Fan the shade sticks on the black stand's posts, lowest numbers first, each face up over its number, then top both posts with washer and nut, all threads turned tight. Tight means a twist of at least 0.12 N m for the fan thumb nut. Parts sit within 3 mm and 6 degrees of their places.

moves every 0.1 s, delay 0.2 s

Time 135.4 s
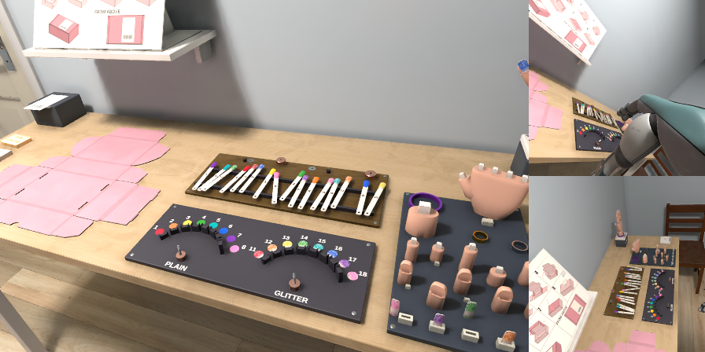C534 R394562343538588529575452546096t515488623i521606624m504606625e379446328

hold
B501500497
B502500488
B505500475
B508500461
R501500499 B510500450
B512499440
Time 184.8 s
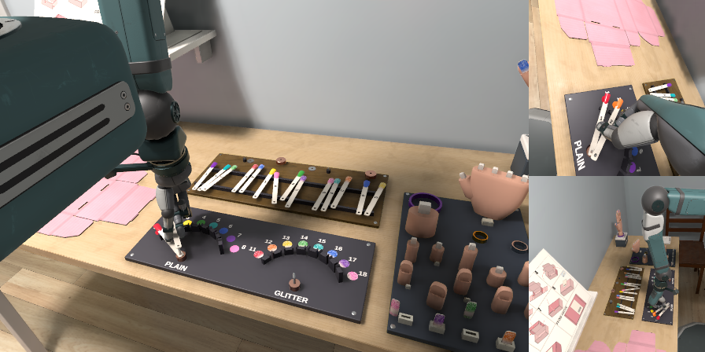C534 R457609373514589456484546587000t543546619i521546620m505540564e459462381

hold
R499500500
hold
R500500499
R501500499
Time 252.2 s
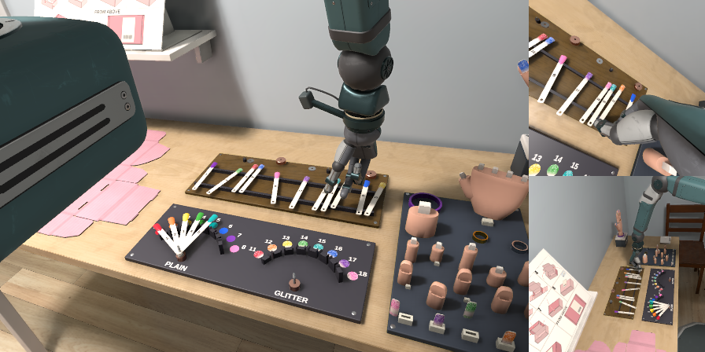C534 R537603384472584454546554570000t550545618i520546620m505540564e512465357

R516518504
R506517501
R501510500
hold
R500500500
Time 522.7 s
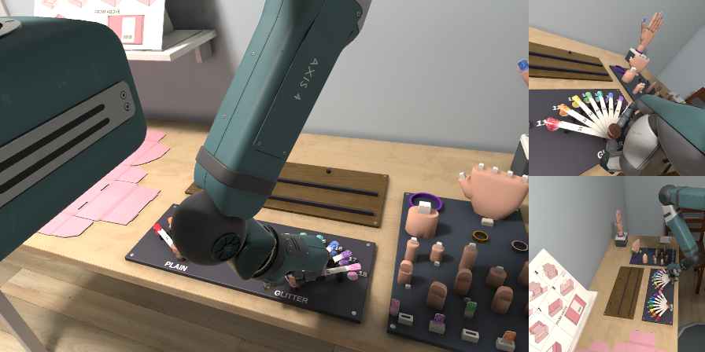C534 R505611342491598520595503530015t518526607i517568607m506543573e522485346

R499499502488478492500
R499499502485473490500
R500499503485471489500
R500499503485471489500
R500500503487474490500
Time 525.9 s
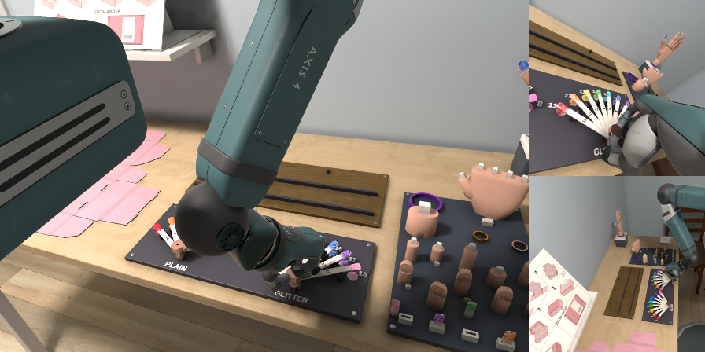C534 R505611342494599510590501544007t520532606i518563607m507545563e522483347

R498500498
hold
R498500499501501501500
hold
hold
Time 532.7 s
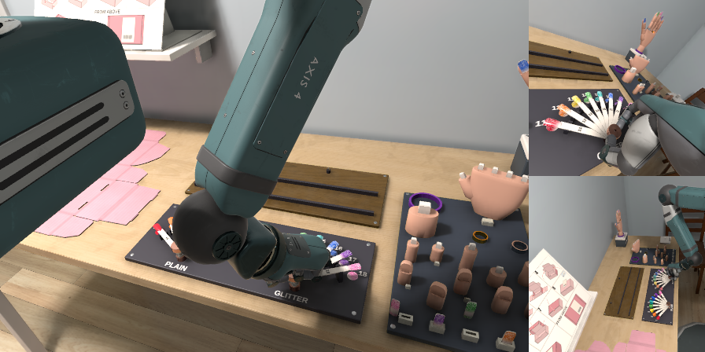C534 R505611342491598520596503529007t523531607i519561606m507545562e523485346

hold
Rt499514493i502488494
Rt500502499i500497499
Rt500498500i499501500
Rt500496500i499503499
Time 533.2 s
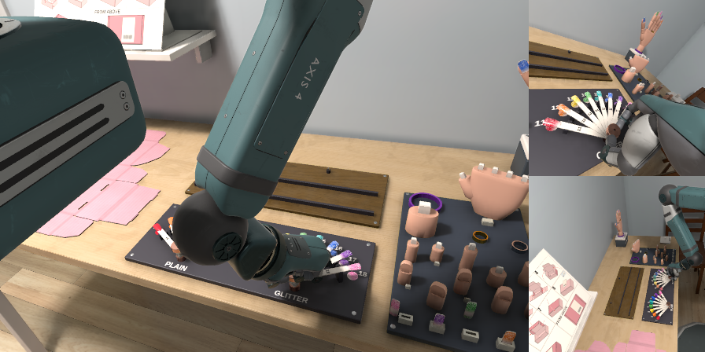C534 R505611342491598520596503529008t522531607i519561607m507545562e523484346

Rt498493501i499506500m500500502
Rt496492501i499507500m500499506
Rt495496499m500499508
Rt496500499m500499507
Rm500500506
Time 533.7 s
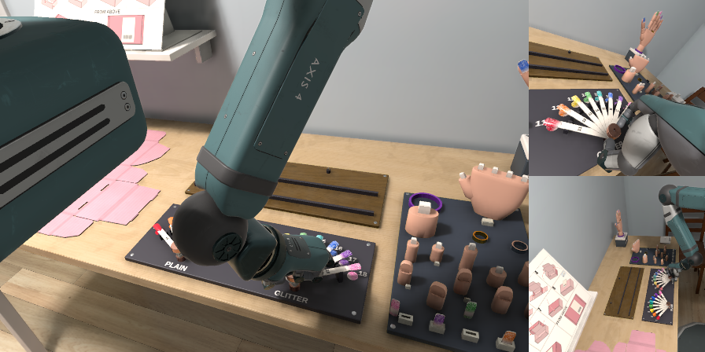C534 R505611342491597520596503529019t520522608i518569607m507544566e522485346

hold
Ri499500501
hold
R500499500498497499500
R499499501494488496500
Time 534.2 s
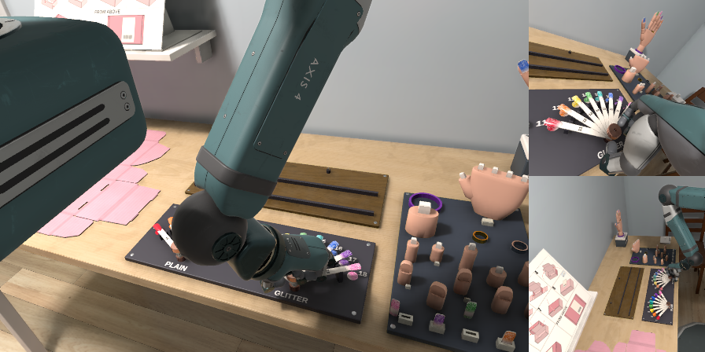C534 R505611342491597520596503529019t517523607i517570608m507544574e522485346

R498499501491484494500
R499499501494489496500m500500501
hold
hold
R499492500499499500500
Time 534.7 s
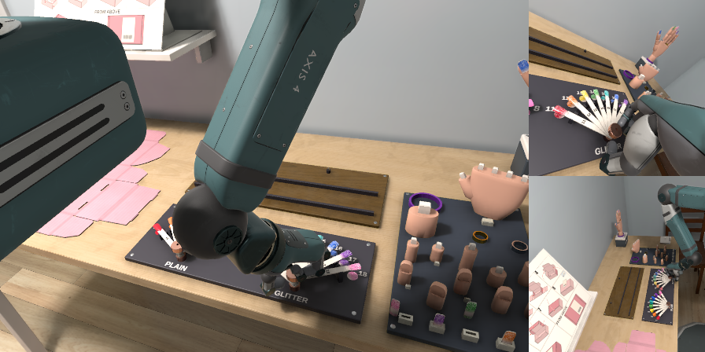C534 R505611342494599510590501544019t517523607i517570608m507544574e522483347

R498486499497497500500
R496488498494493501500
R495495497491490502500
R495501497490489503500
R496503496492491502500
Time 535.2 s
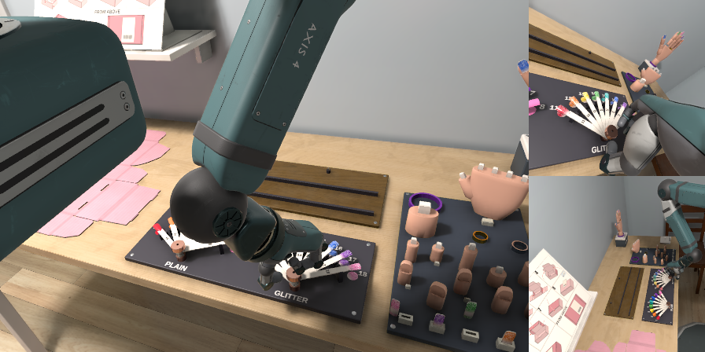C534 R503606341492600501585506552019t517523607i517570608m507544574e521476348

R499502493495497501500
R500501489498502501500
R496501489
R489501492
R487501500500497500500
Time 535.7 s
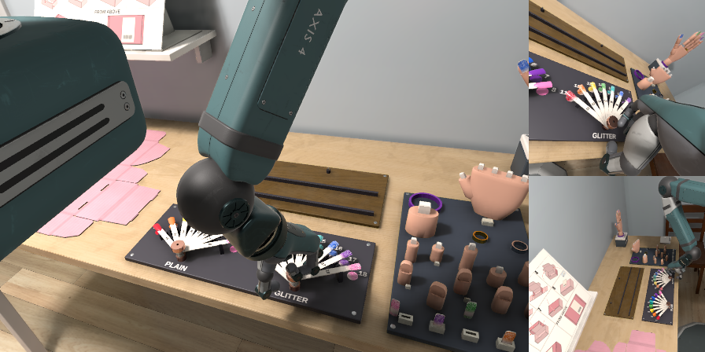C534 R501607336490599493582512556019t517523607i517570608m507544574e522475346

R489501508500494500500
R497501513500494500500
R505501513
R511500508500501500500
R514500501500504500500i500501500
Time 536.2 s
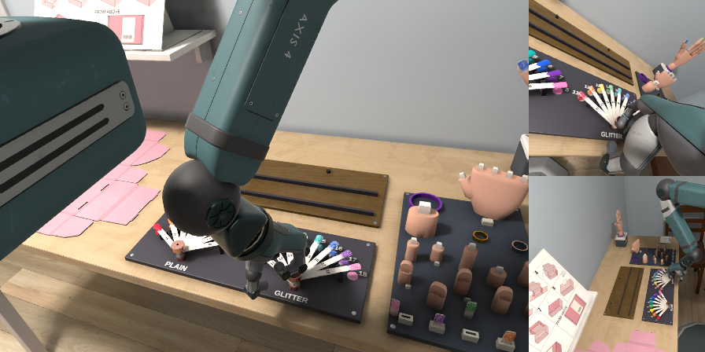C534 R499607340491599493578512561018t517523607i517569607m507544574e519475351

R510500493500505500500i500502500
R503500487500505500500
R494500487i500501500
R489501492500500500500
R488501500500497500500
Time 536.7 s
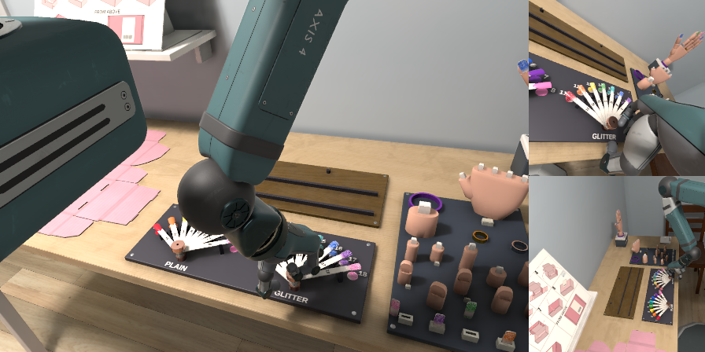C534 R501607336490599493582512556019t517524607i517571607m507544574e522475346

R490501507500494500500i500499500
R497500512500494500500
R505500513
R511500508500501501500i500500501
R514500501500504501500
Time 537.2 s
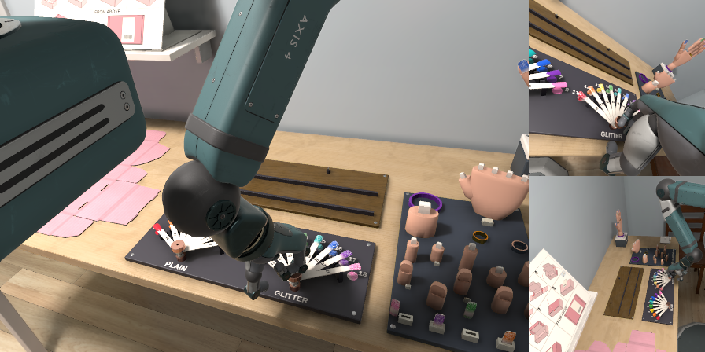C534 R499607340491599493578512561018t517523607i517569607m507544574e519476351

R510500492500505500500
R503501487500505500500i500501501
R494501487i500501500
R488501491500500500500
R487501499500496500500i499501500
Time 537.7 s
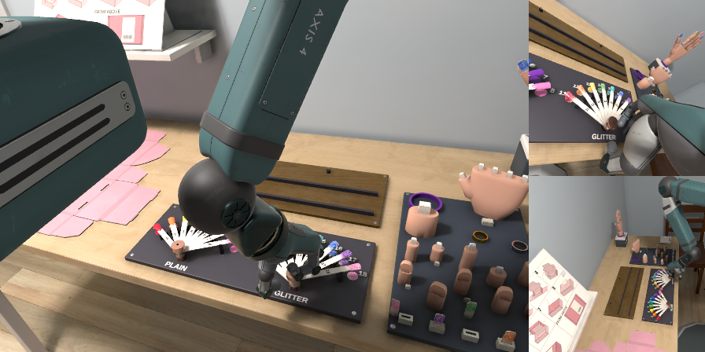C534 R502607337490599494582512555018t517524607i517570608m507544574e522475346

R489501507500494500500
R497501513500494500500
R505500513
R511500507500500501500
R512500500500503501500
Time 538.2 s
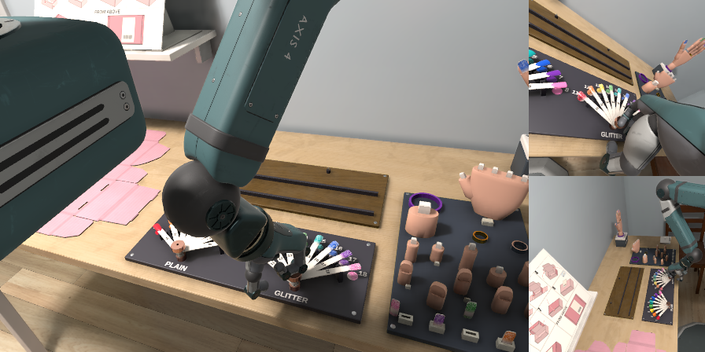C534 R499607340491599493578511561019t517524607i517570607m507544574e519476351

R508500498500503500500
hold
Ri500500501
hold
Rt500501499
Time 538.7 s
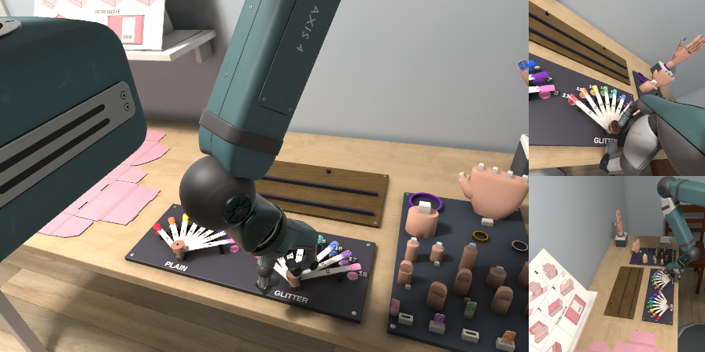C534 R502607340490599493580512559019t517524607i517570608m507544574e520474349

R501499501499496498500t500504499i500497499m500500499
R502497502498491495500t500507498i501494498m500500497
R503498503497488493500t500509498i501492497
R502500504497487493500t500499501i500501501m500500501
R502501504497487492500t500496501
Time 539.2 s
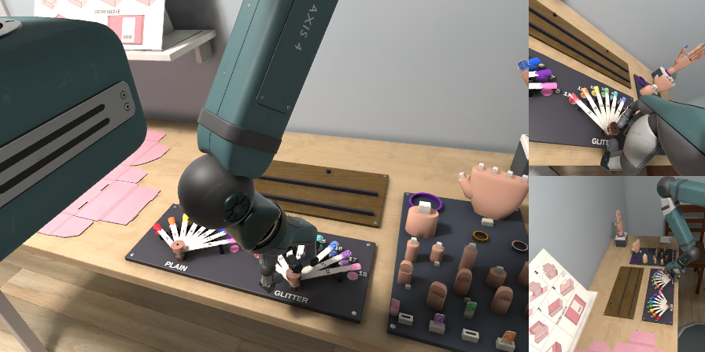C534 R503607341497599490574509566010t517530605i518565606m507544572e520474349

R503501504497487492500
R503502504497487492500
R502504504497488492500
R501507502498491495500
R501510501499496497500
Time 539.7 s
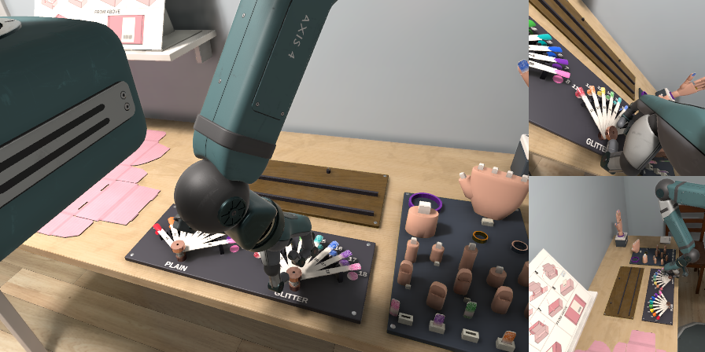C534 R505608342514598485558504581015t517526606i517568608m507544574e518477352

hold
R500503500500500500500
hold
hold
Rt500505500i500495500
hold
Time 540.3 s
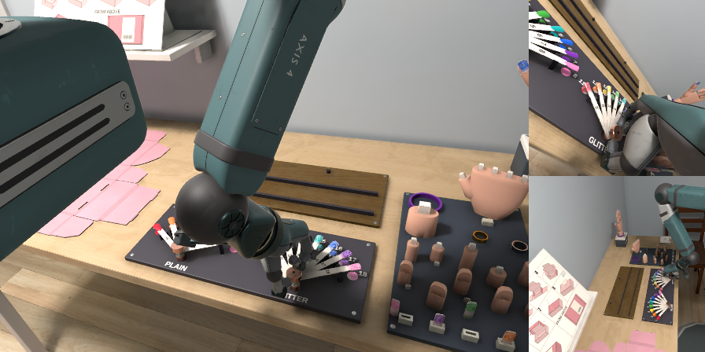C534 R505610343517597485555503583015t517526606i517568608m507544574e518480352

Ri500495500
Rt500501500i500499499
Rt500505497i501492496m500500499
Rt501513494i503485492m500500497
Rt502519490i504480488
Rm500500497
Rt502520490i504479488m500500497
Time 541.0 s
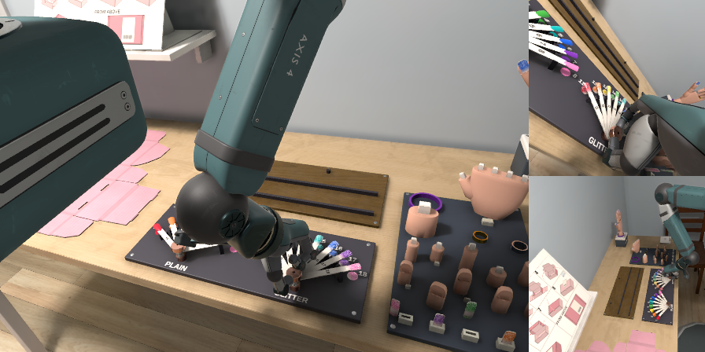C534 R506610343517597485555503583009t517530606i518564608m507544572e518480352

Rm500500497
R499500500500501501500m500500497
R500500499503506503500t503520489m500500497
R500500498506513505500
R499501497508516506500i504479487m500500497
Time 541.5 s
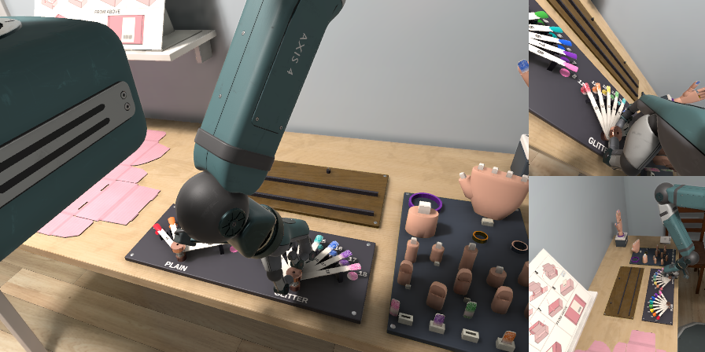C534 R505610343515598486558503582008t517531607i518563608m507544567e518480352

R499501497508517507500
R499501497508517507500
R499501497509517506500m500501498
R499501497509516506500
R499501498509516506500
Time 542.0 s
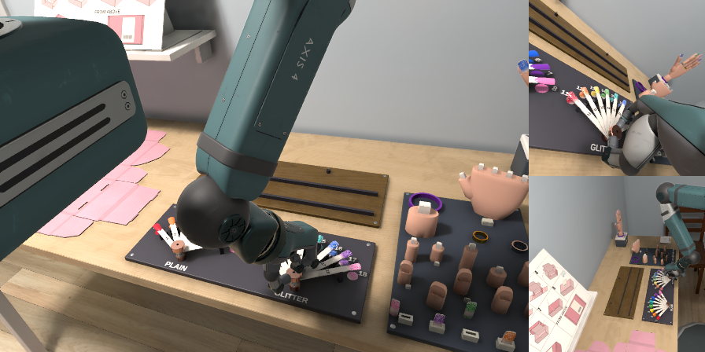C534 R505610342500600500581500559008t520531606i518564608m507544564e520481349

R499501498509516507500
R499501498509516507500
R499501498509516506500
R499501498509515505500
R499501498506510504500
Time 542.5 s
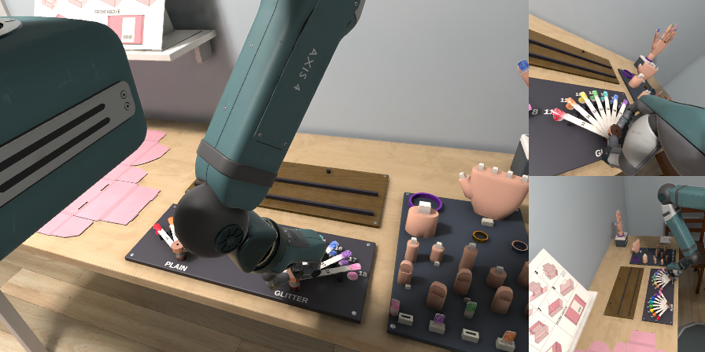C534 R505610342492599515593502537008t520531606i518563608m507545563e522483347

hold
hold
R500500500
hold
hold
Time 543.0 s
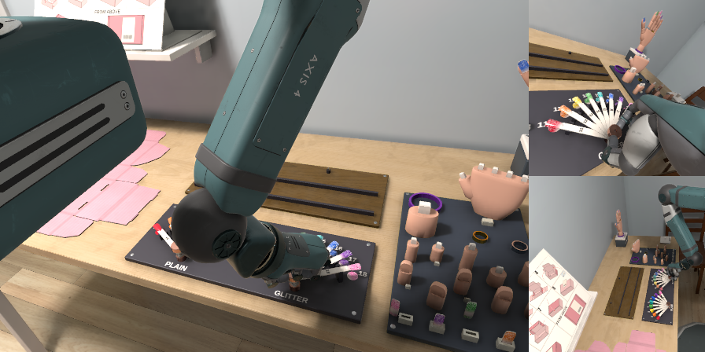C534 R505610343490597520596504529008t519531606i518563608m507545563e522484346

R500500499
R500500500500500500500
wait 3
Rt500519490i504481489
Rt500510495i502490495
Rt500499500i500499500
Rt500497500i500502500
